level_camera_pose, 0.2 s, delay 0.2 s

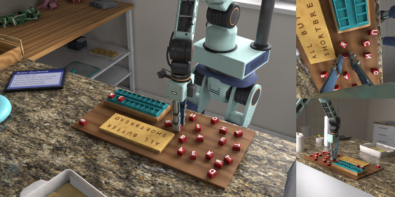R 94 742 968, 0 100 0, 48 0 88, 23. Base. Camera 785, -1 55 83, 100 2 0
R523686492500600500548500588023 B500500500

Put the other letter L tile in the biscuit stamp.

R518675496500600500521500598017
